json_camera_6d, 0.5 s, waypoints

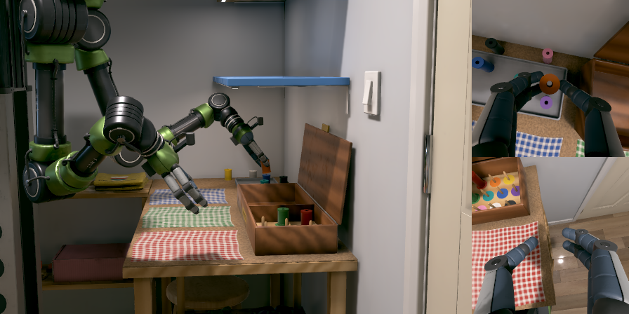R -80 93 1250, 62 78 11, 0 14 -99, 38, tips 0 -29 146, 12 27 146, -12 27 147. L 93 15 1945, 60 77 22, 18 13 -97, 21, tips 0 20 145, 12 -19 146, -12 -18 147. Base. Camera 410, -1 -99 -14
{"right": {"position": [-0.080, 0.093, 1.250], "rotation": [0.784, -0.613, -0.093, -0.004, 0.145, -0.989], "gripper": 0.038, "thumb": [0.000, -0.029, 0.146], "index": [0.012, 0.027, 0.146], "middle": [-0.012, 0.027, 0.147]}, "left": {"position": [0.093, 0.015, 1.945], "rotation": [0.779, -0.624, 0.061, 0.183, 0.133, -0.974], "gripper": 0.021, "thumb": [0.000, 0.020, 0.145], "index": [0.012, -0.019, 0.146], "middle": [-0.012, -0.018, 0.147]}, "base": [0.000, 0.000, 0.000]}

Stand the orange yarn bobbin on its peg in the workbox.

{"right": {"position": [-0.080, 0.093, 1.250], "rotation": [0.784, -0.614, -0.093, -0.004, 0.145, -0.989], "gripper": 0.038, "thumb": [0.000, -0.029, 0.146], "index": [0.012, 0.027, 0.146], "middle": [-0.012, 0.027, 0.147]}, "left": {"position": [0.129, 0.043, 1.728], "rotation": [0.768, -0.636, 0.073, 0.203, 0.133, -0.970], "gripper": 0.007, "thumb": [0.000, 0.009, 0.141], "index": [0.012, -0.011, 0.144], "middle": [-0.012, -0.009, 0.144]}, "base": [0.000, 0.000, 0.000]}
